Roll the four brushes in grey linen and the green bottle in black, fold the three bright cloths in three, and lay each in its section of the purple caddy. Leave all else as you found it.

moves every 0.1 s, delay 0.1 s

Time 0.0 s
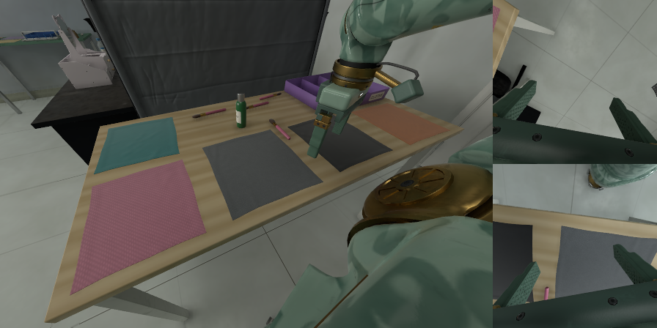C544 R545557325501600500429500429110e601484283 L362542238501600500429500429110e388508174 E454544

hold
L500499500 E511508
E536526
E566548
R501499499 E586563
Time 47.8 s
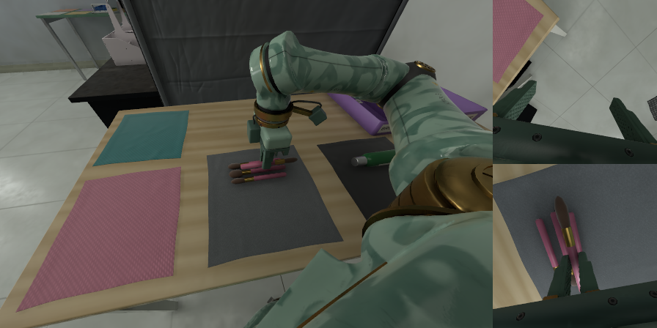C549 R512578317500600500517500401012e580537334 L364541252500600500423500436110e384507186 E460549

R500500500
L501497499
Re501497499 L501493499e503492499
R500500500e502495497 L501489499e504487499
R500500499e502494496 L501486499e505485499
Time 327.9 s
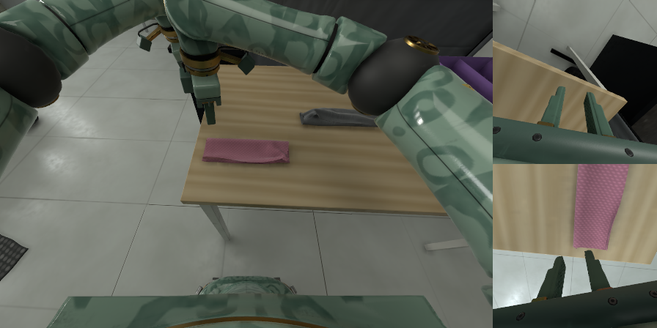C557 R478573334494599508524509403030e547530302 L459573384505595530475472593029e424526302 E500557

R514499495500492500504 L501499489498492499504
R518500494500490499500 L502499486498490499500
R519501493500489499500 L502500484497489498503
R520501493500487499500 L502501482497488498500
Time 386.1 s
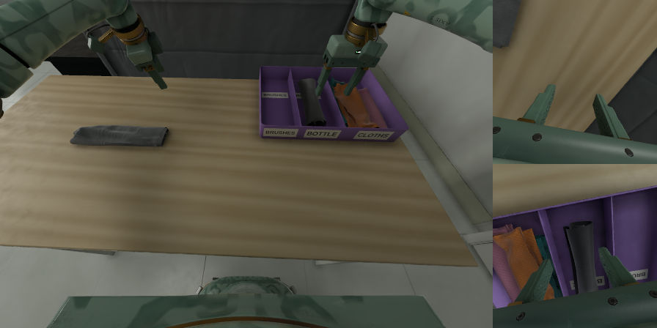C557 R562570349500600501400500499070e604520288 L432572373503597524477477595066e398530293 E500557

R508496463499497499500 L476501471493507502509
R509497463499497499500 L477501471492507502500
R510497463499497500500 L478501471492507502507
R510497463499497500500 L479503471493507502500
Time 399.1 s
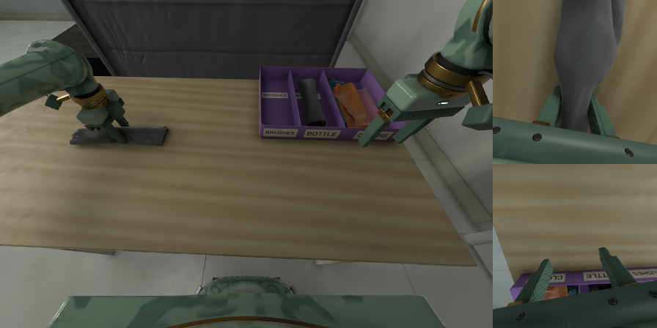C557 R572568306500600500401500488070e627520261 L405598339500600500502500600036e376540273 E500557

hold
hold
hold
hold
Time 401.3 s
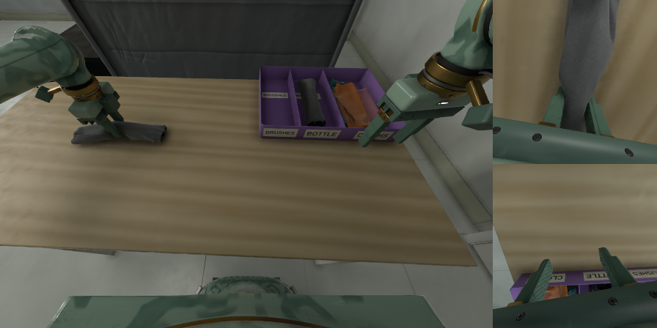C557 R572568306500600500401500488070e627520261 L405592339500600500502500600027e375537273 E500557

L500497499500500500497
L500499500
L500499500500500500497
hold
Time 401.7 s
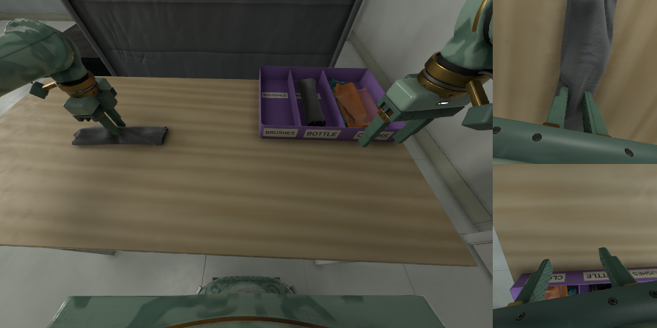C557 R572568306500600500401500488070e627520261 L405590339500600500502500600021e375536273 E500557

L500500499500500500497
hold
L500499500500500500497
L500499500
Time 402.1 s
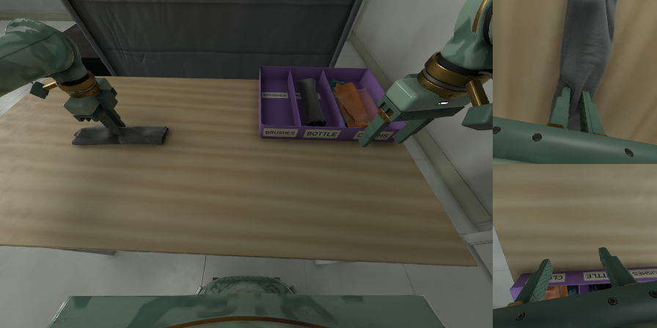C557 R572568306500600500401500488070e627520261 L405590339500600500502500600012e375536273 E500557

L500499499500500500497
L500500499
L500500499500500500497
hold
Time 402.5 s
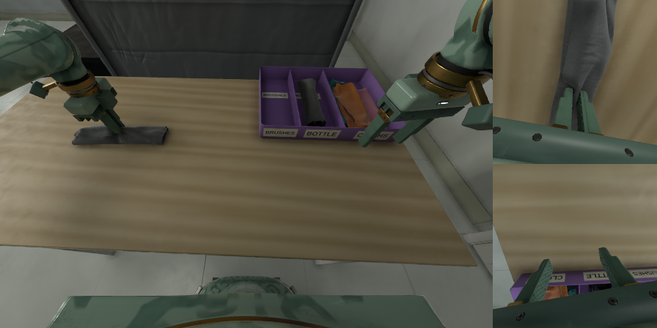C557 R572568306500600500401500488070e627520261 L405590339500600500502500600003e375536273 E500557

L500499500500500500497
hold
L500500498
L500501496
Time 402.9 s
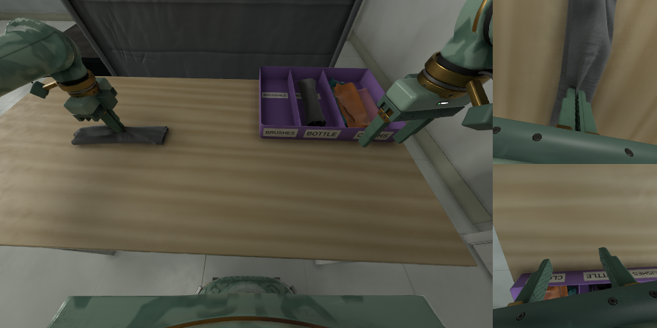C557 R572568306500600500401500488070e627520261 L405590339500600500502500600003e375536273 E500557

L500502495
L500502494
L500502494
L500503495
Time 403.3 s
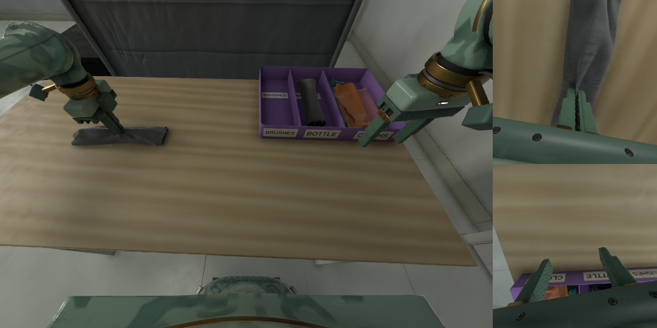C557 R572568306500600500401500488070e627520261 L405591337500600500502500600003e374537271 E500557

L500504495
L500505495500500500511
L499505494
L499502494500500500506
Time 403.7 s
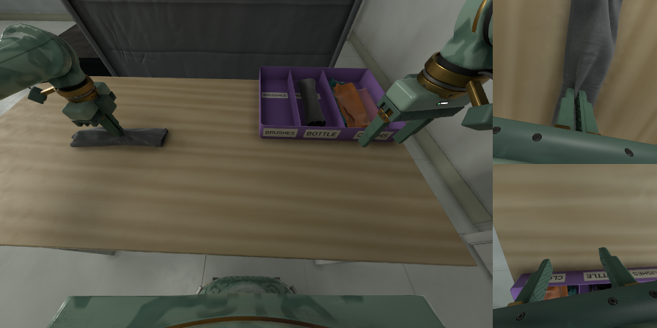C557 R572568306500600500401500488070e627520261 L405591335500600500502500600014e373537270 E500557

L500499494
L500499495500500500506
L500500496
L500500496499500500504
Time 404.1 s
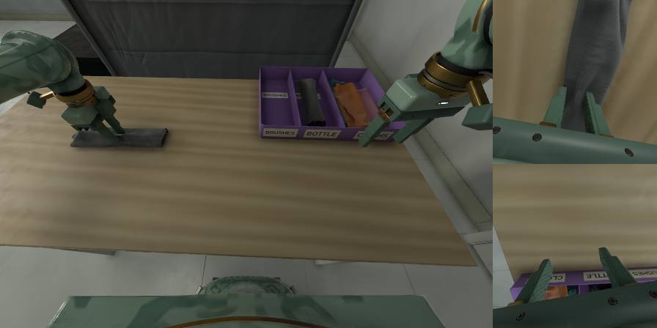C557 R572568306500600500401500488070e627520261 L405592333500600500502500600026e372537268 E500557

L500494498
L500486500500500500515
L504480502
L508477504500500500515
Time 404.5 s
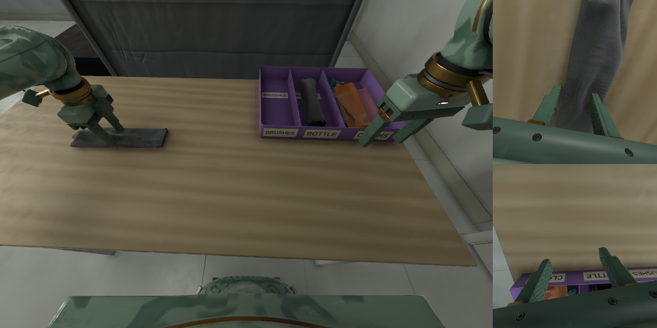C557 R572568306500600500401500488070e627520261 L405589332500600500502500600045e372535268 E500557

L511477505
L511477505
L508483503
L503492501
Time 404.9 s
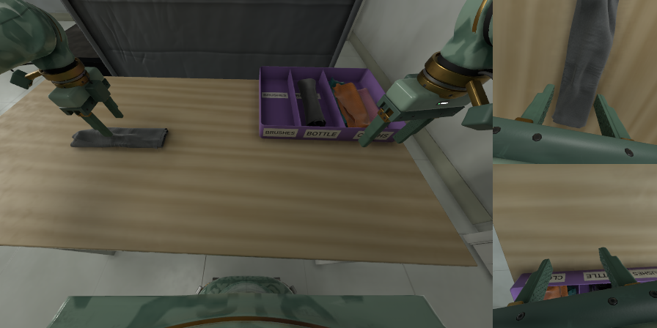C557 R572568306500600500401500488070e627520261 L409580334500600500502500600060e374532271 E500557

hold
hold
hold
B500504500
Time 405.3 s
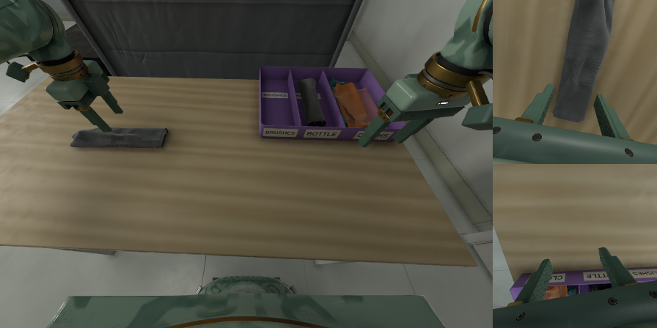C557 R572568306500600500401500488070e627520261 L410578335500600500502500600060e375531272 E500557

B500515501
B500528501
B501540501
B501549501
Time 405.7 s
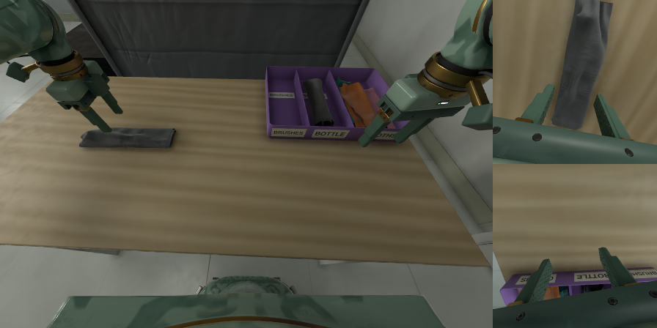C557 R572568306500600500401500488070e627520261 L409578335499600500502500600060e374531272 E500557

B501555501
B501556501
B501554501
B501547501
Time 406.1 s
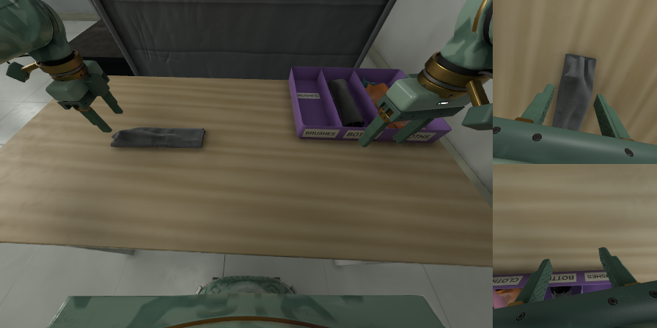C557 R572568306500600500401500488070e631520261 L410578335500600500502500600060e378531272 E500557

B500537500
B500524500
B500511500
hold
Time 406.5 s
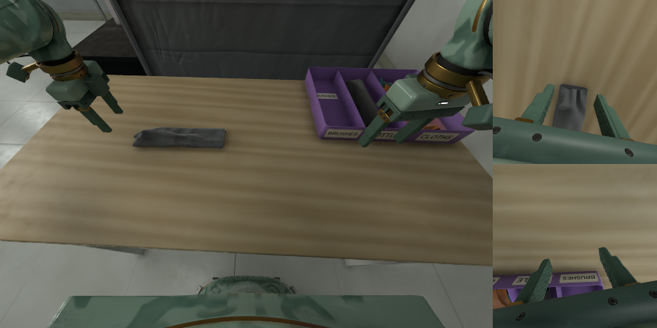C557 R572568306500600500401500488070e628520261 L410578335500600500502500600060e376531272 E500557

hold
hold
hold
hold
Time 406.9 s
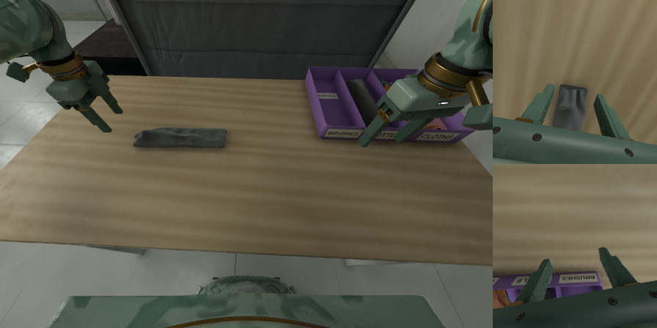C557 R572568306500600500401500488070e627520261 L410578335500600500502500600060e375531272 E500557

hold
R483500506500493500503 L502500499500500500503
R465500514500486500504 L503501500500500500506
R458500517500483500500 L503502501
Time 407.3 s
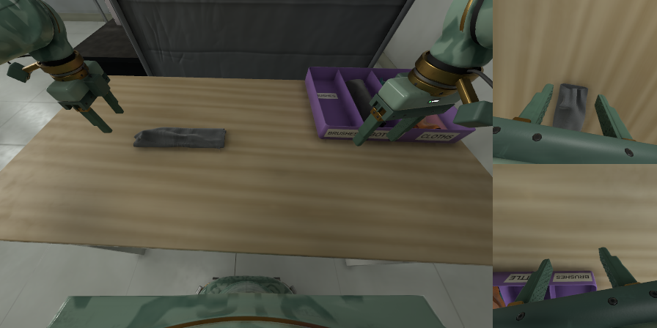C557 R567568308500600500402500481074e625520264 L410578335499600500502500600066e375531272 E500557

R458501515500483500503 L504502500500500500503
R459501514501483501500 L505501499
R459501514501483501500 L504501499
R460501514500483501500 L504501500
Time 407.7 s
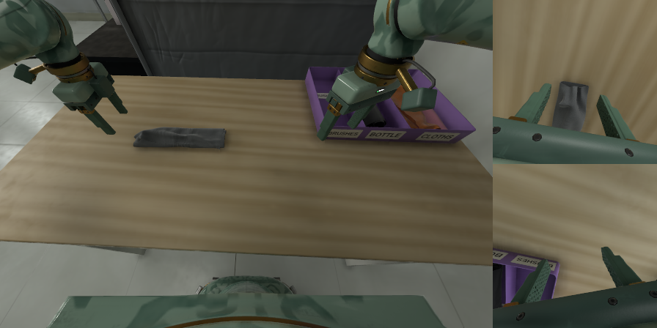C557 R547569316500600500411500454077e610518282 L412579335499600500503500600069e375532273 E500557

R460502513500483500504 L504501500500500500506
R461503512501483500500 L504501500
R461503512501483501500 L504501500
R460502512501483501500 L505501500
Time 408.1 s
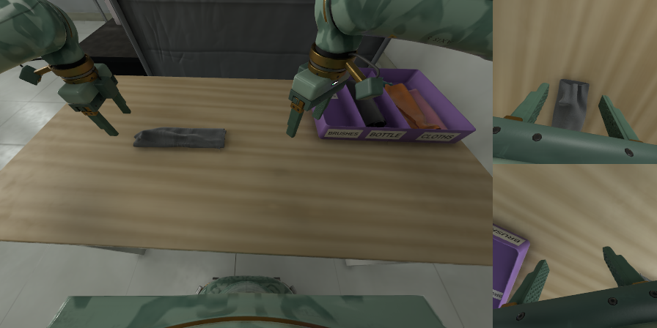C557 R533570322501600500424500435081e599519291 L414580335499600500502500600075e376532274 E500557

R461503511500483501505 L505501499500500499505
R461504510501483501500 L504501499
R462504510501483501500 L504501500500500500503
R462504510501483500500e462512511 L504501500
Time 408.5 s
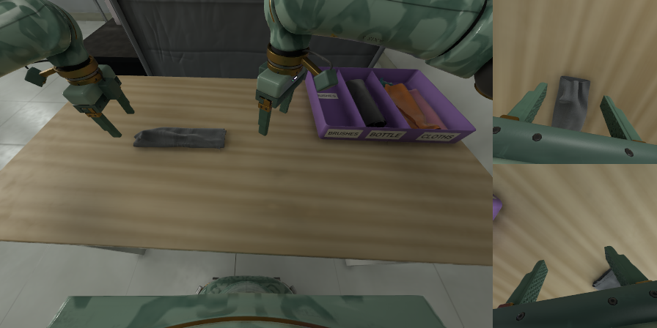C557 R514572328500600499445500416086e580522300 L416581335500600500503500600083e377532275 E500557

R462505509501483500505e461513509 L504502500500500500503
R462507508501483501500e462513507 L504502499
R463509508501483501500e462514505 L504501499501500500503
R463512508501483500500 L504501500
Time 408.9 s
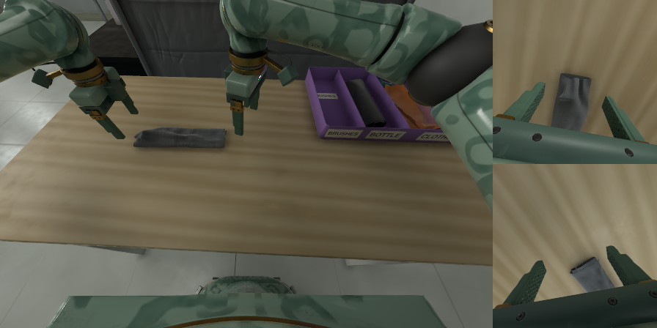C557 R497575332500600500469500405091e562528303 L418582335500600500503500600089e377533275 E500557

R463514507501482500505 L504501500500500500503
R464517506501482501500 L505501499
R467516505501484501500 L504501499
R479510503501490501500 L503500500
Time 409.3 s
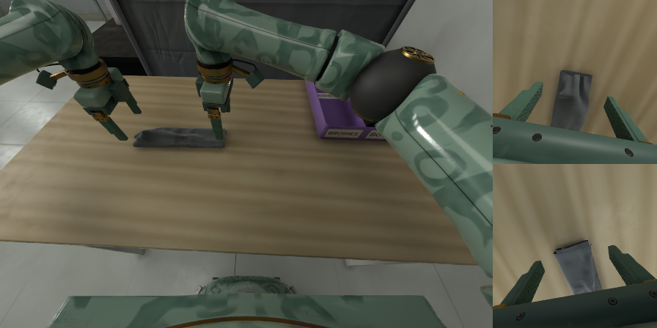C557 R482582335500600499494499400096e545534302 L419582335500600500503500600092e378533276 E500557

hold
hold
hold
R499511502 L501510500500501500497
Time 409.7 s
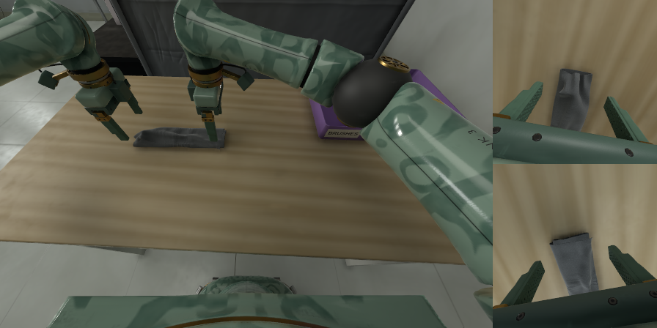C557 R480582335500600500497500400096e543535302 L420582335500600500503500600092e378533276 E500557

R498521504500500500503 L503520501500501500496
R498524505 L503522501
R499520503 L502519500
R500515500 L501515499
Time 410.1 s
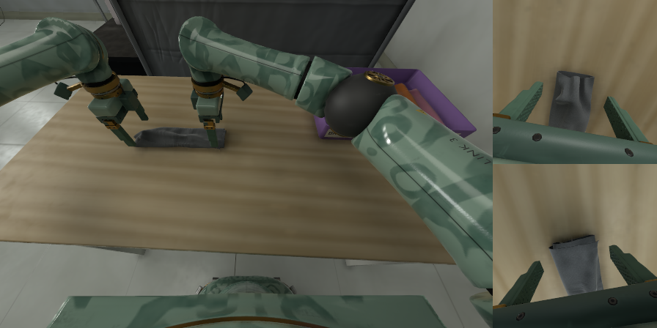C557 R479591337500600500497500400099e542540301 L421590336500600500503500600092e379536277 E500557

R500513499 L501513500
R500511500 L500511500
R500509500500500500497 L500508499
R500506500 L500506499
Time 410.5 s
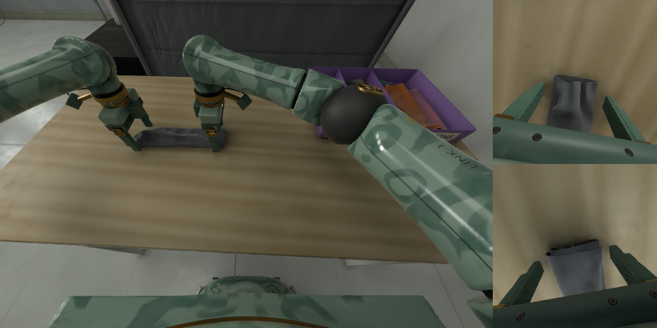C557 R479597337500600500498500400096e541544301 L421596336500600500503500600088e379540277 E500557

R500504499 L500504500
R500503499 L500503500
R501502500
hold
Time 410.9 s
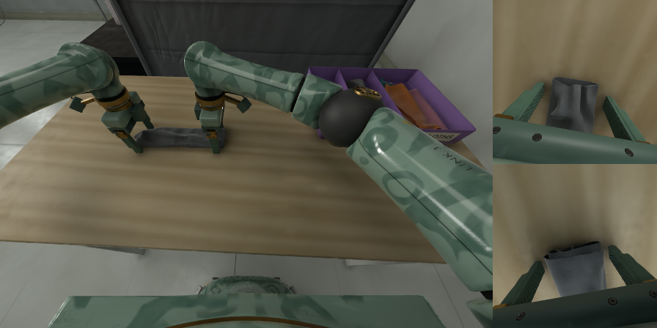C557 R479599337500600500498500400096e541545300 L421598336500600500503500600088e379541277 E500557

hold
L501500499
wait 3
R500500499500501500486 L500499500500500500494
hold
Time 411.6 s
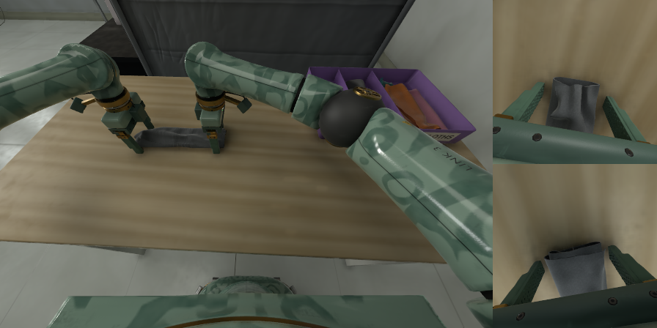C557 R479599337500600500497500400095e541545300 L421598336500600500503500600082e379541277 E500557

hold
hold
R500499499500500500490 L500499499500500500488
R500499499500500500490
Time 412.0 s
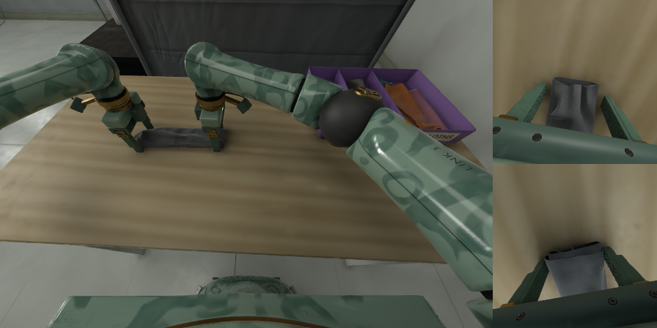C557 R479599337500600500497500400072e541545300 L421598336500600500503500600070e379541277 E500557

R500499500500500500497
hold
hold
hold
R500500499500500500490 L501500500500500500488
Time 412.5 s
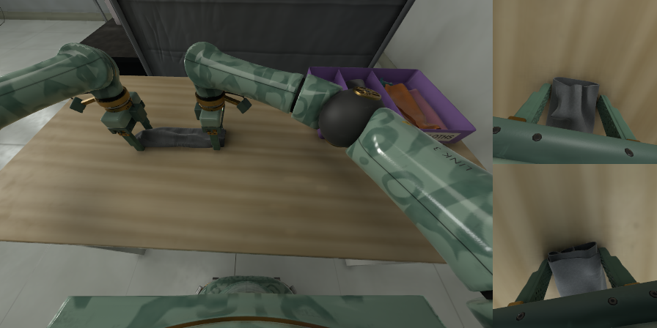C557 R479599337500600500497500400069e541545300 L421598336500600500503500600070e379541277 E500557

hold
R500499499500500500497
L500499499
R500499500500500500490 L500499499500500500490
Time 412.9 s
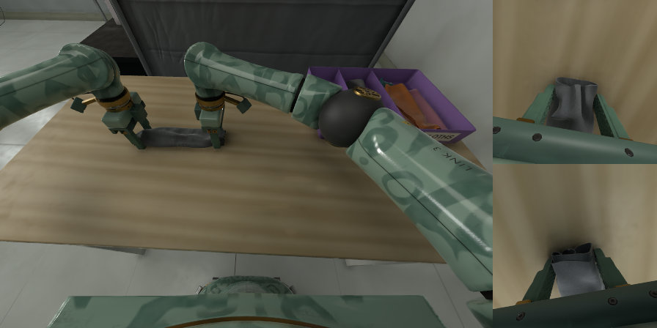C557 R479599337500600500497500400056e541545300 L421598336500600500503500600058e379541277 E500557

R500500500 L501499499501500500490
L501499499501500500497
hold
hold
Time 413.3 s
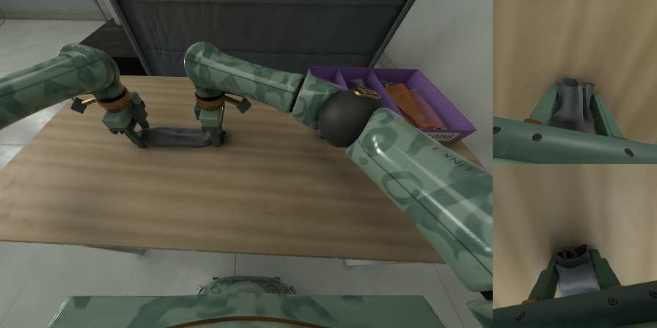C557 R479599337500600500497500400046e541545300 L421598336500600500503500600045e379541277 E500557

hold
hold
hold
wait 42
R500499499500500500490 L500499500500500500490
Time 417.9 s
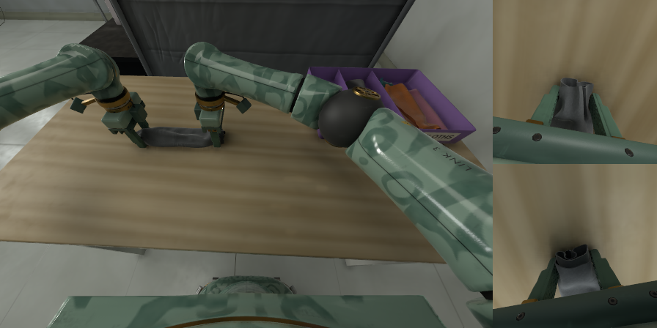C557 R479599337500600500497500400046e541545300 L421598336500600500503500600045e379541277 E500557

hold
hold
hold
hold
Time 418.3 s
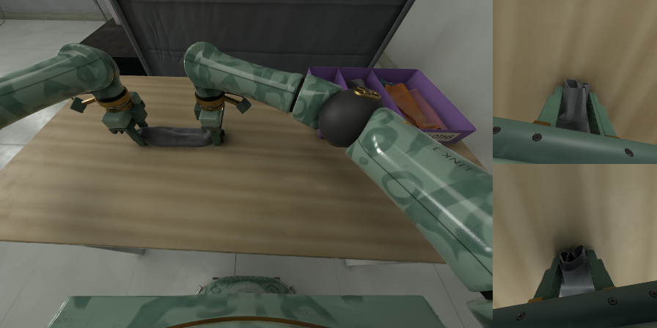C557 R479599337500600500497500400036e541545300 L421598336500600500503500600035e379541277 E500557

hold
hold
hold
hold
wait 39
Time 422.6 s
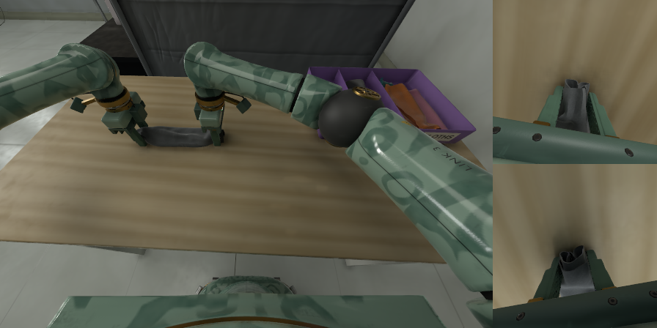C557 R479599337500600500497500400036e541545300 L421598336500600500503500600035e379541277 E500557

hold
hold
hold
hold
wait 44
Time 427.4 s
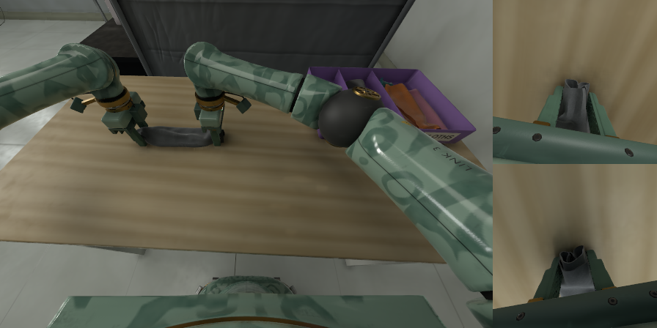C557 R479599337500600500497500400036e541545300 L421598336500600500503500600035e379541277 E500557

hold
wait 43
R499500500500500500490 L501500499500500500487
R499500500500500500490 L501500499500500500490
R498499499500500500490 L502500499500500500490
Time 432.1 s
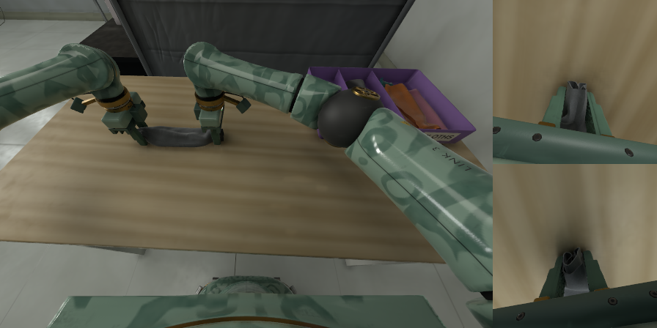C557 R479599337500600500497500400026e540545300 L421598336500600500503500600025e379541277 E500557

R498499499500500500490 L502499500500500500490
R499499499500500500491 L501499500500500500490
R500500499500499500491 L500499500500500500492
R500500499500499500491 L500499499500500500493
